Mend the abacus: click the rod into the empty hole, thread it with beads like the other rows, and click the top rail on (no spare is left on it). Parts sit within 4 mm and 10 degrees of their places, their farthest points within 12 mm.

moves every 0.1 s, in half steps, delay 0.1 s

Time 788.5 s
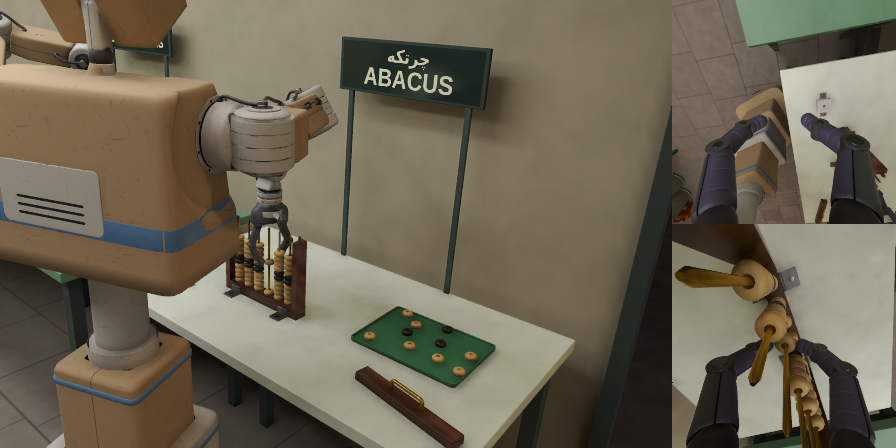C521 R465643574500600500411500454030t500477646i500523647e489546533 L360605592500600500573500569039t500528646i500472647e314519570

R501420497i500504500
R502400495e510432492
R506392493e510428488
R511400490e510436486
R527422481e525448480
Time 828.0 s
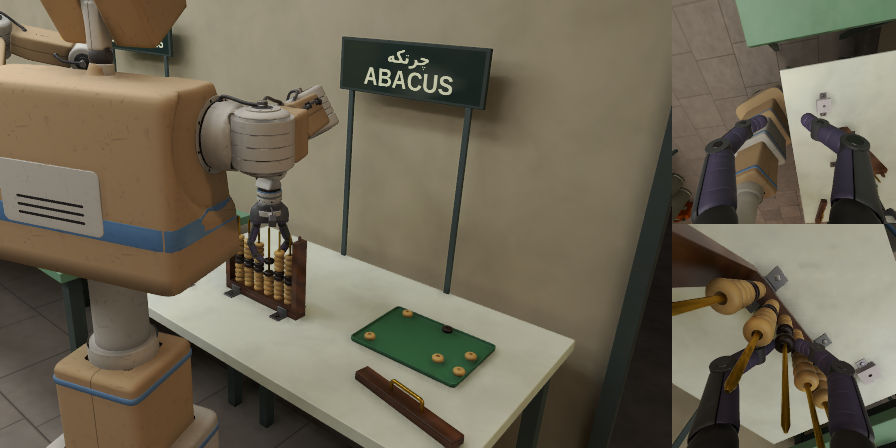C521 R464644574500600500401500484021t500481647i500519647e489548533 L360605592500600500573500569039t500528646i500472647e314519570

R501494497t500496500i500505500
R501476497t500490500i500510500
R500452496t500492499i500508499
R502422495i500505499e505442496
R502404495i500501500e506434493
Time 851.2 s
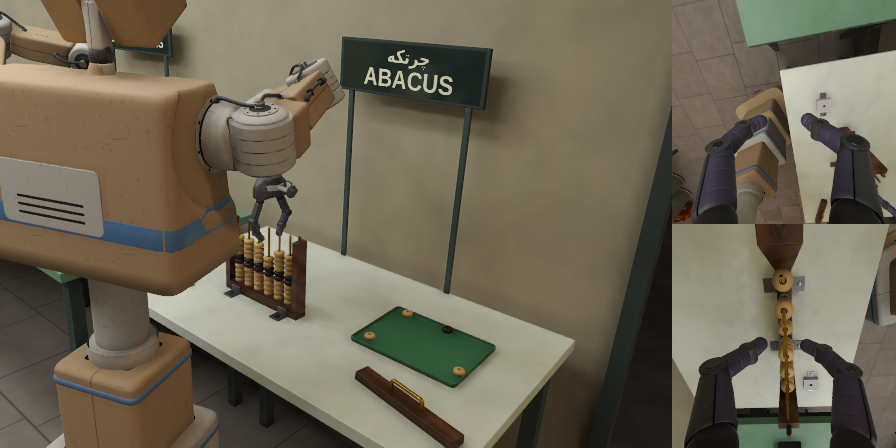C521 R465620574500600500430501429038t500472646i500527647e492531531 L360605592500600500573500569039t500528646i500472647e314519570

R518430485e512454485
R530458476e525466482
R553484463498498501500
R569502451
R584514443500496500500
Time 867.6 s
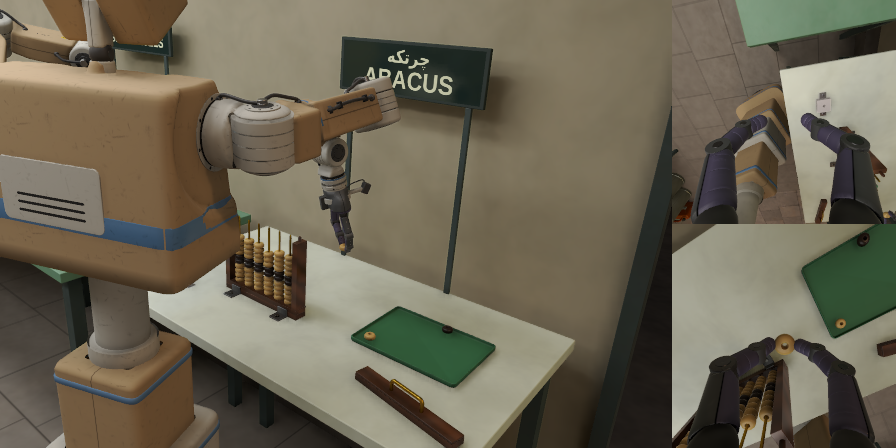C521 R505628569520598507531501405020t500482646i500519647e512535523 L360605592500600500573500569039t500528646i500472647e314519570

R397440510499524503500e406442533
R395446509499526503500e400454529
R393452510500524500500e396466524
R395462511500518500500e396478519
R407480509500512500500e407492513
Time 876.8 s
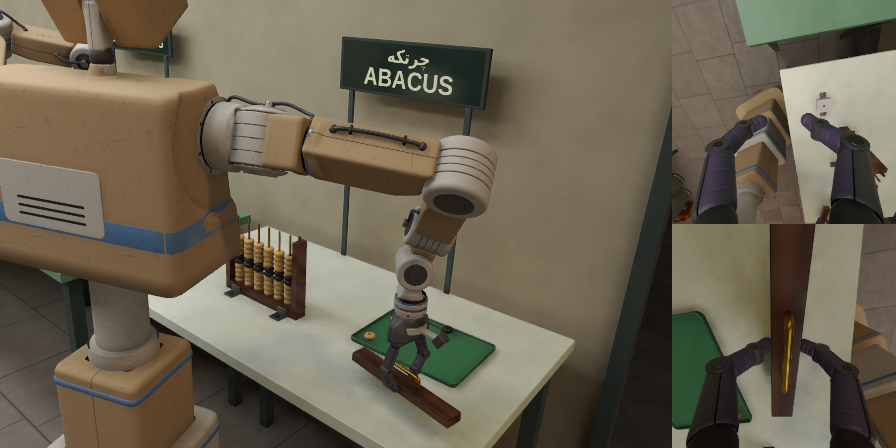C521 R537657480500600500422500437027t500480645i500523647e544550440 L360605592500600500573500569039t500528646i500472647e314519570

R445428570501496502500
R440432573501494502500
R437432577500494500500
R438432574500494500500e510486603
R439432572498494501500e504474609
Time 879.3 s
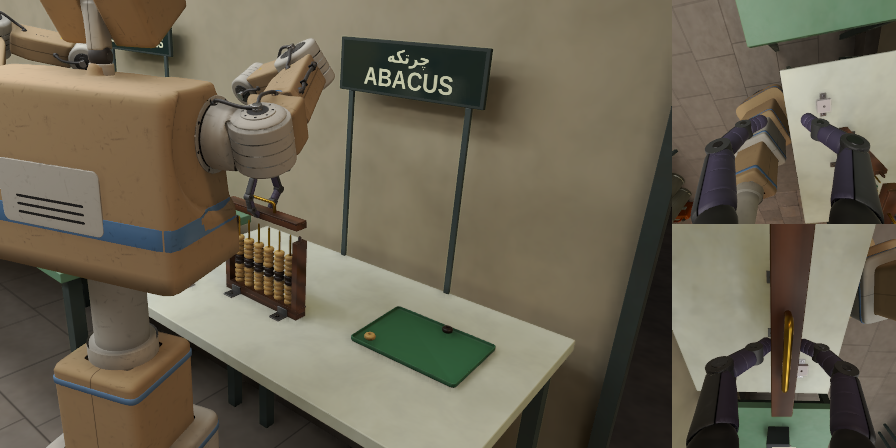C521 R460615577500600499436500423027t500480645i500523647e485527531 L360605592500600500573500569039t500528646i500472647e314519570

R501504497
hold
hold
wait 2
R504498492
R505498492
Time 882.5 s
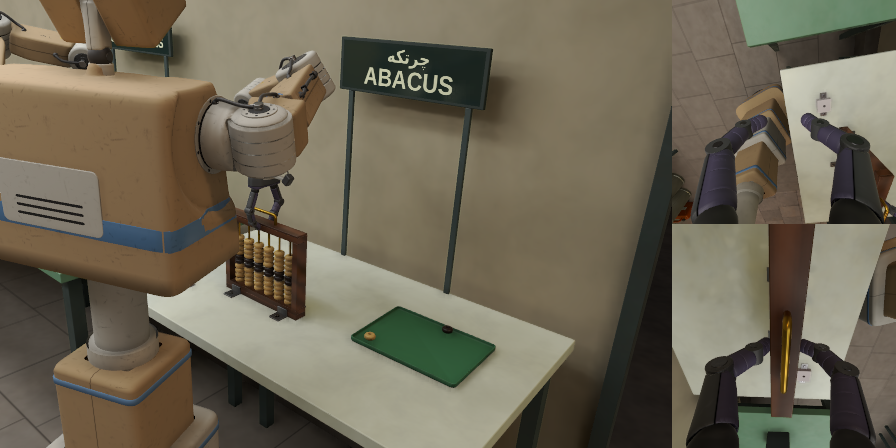C521 R461622577500600501437501423027t500479646i500523646e486532532 L360605592500600500573500569039t500528646i500472647e314519570

R500502496
R500494496
R501494497
R501494497
hold
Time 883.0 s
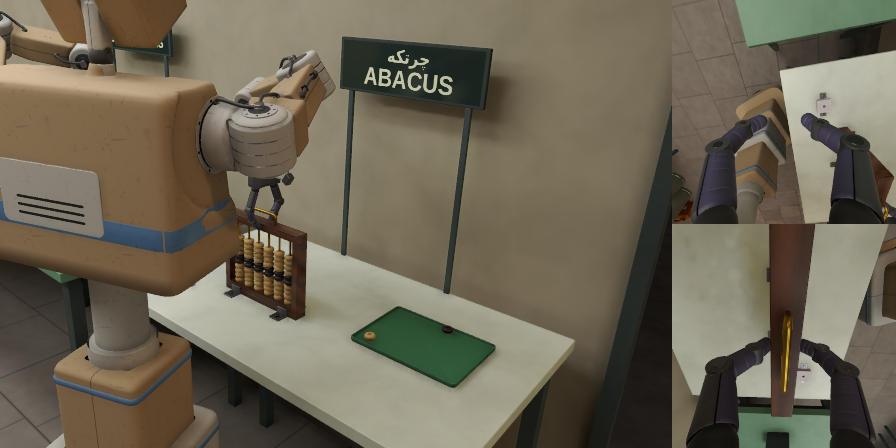C521 R461622577500600500437500423027t500479646i500523646e486532532 L360605593500600500573500569039t500528646i500472647e314519570

hold
R501494497
hold
Rt500519493i500470487
R501496497t500507498i500489497
R501498497t500499500i500501500
Rt500497500i500503500
Rt500495500i500504500
R500498496t500482500i500516500
R500494496t500478500i500523499
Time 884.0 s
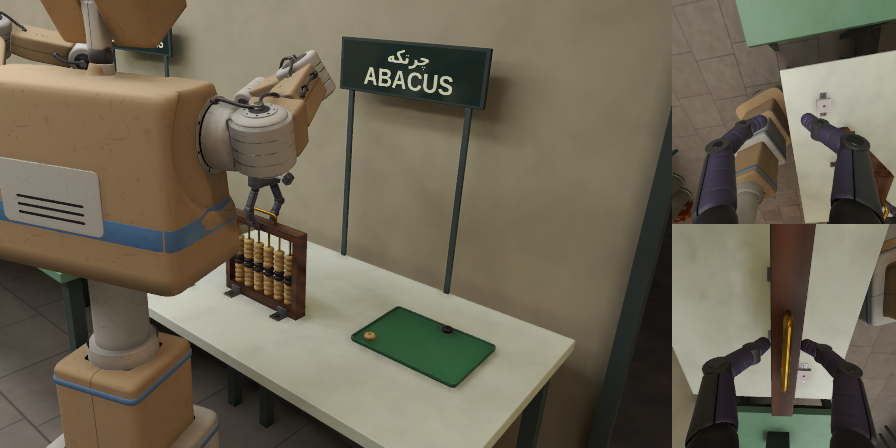C521 R461622578500600501437501423042t500471646i500530647e486531532 L360605592500600500573500569039t500528646i500472647e314519570

R502478495i500517500
R502460495i500508500
R502442493i500501500e495462491
R502434489e496458489
R504440475e509456484
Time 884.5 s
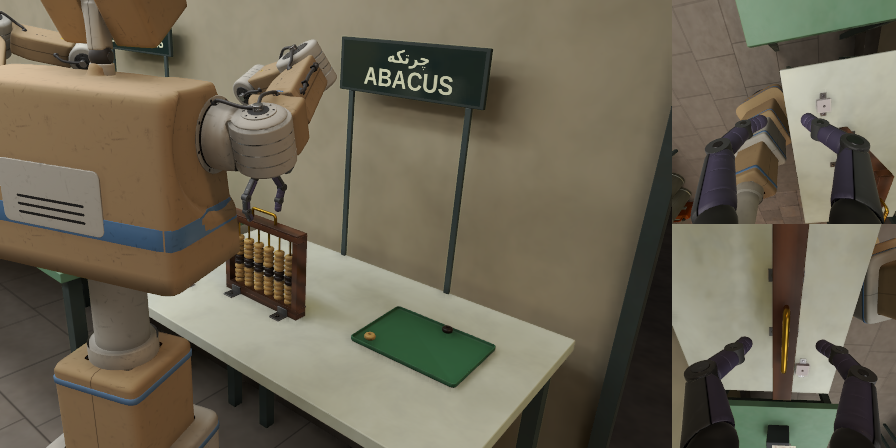C521 R461611577500600501437501423075t500454646i500546647e487524530 L360605592500600500573500569039t500528646i500472647e314519570

R506454457e527466481
R508468435
R513478419
R512480410e554468467
R511482409e547466466
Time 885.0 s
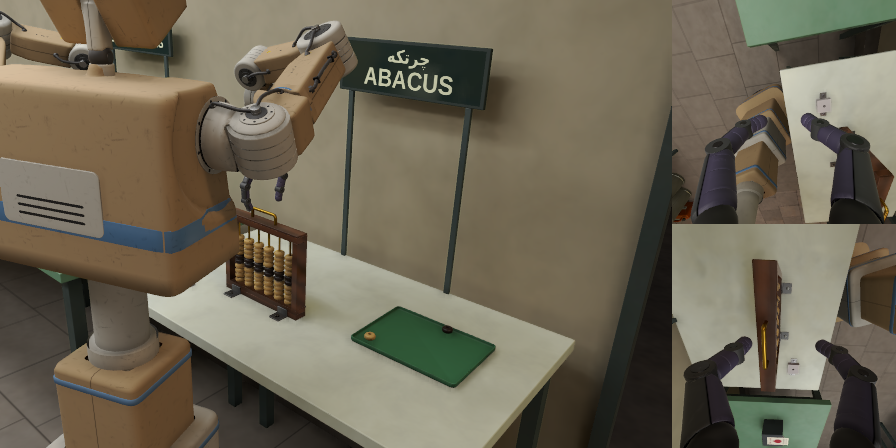C521 R463603559500600502437501423075t500454646i500546647e499516523 L360605592500600500573500569039t500528646i500472647e314519570

R507486427e533480475
R507492449e523492483
R503496473
hold
hold
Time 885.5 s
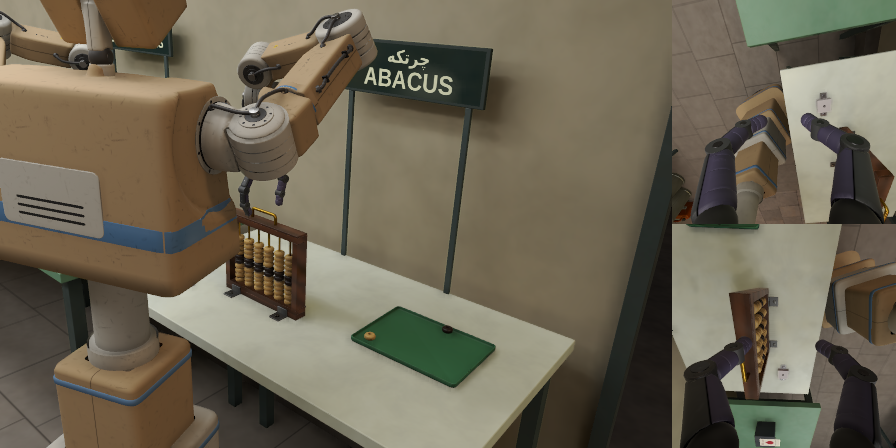C521 R464601550500600501437501423075t500454646i500546647e505512518 L360605592500600500573500569039t500528646i500472647e314519570

hold
hold
hold
hold
hold
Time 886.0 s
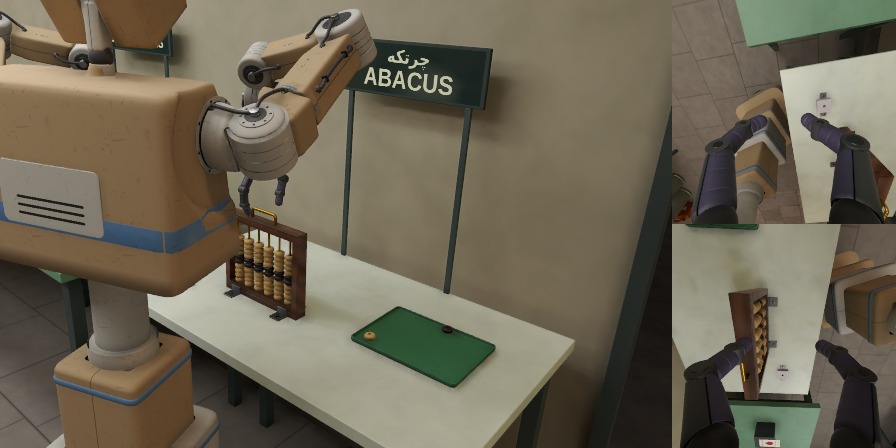C521 R464602550500600501437501423075t500454646i500546647e505512519 L360605592500600500573500569039t500528646i500472647e314519570

hold
hold
hold
hold
hold
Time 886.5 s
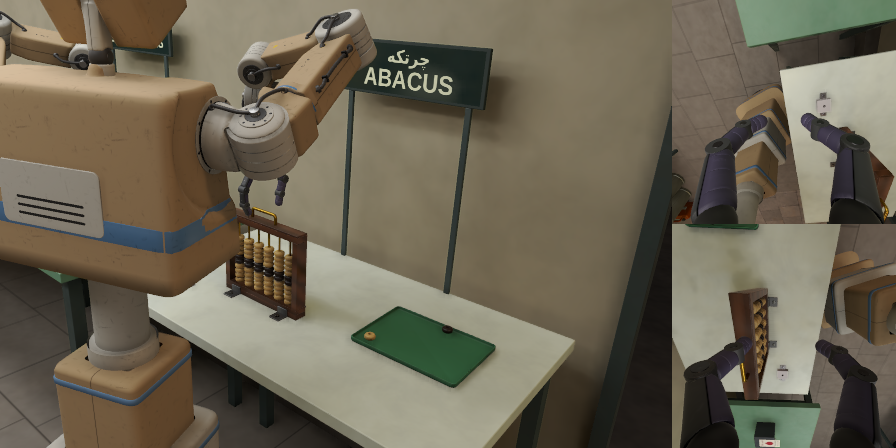C521 R464602550500600501437501423075t500454646i500546647e505512519 L360605592500600500573500569039t500528646i500472647e314519570

done
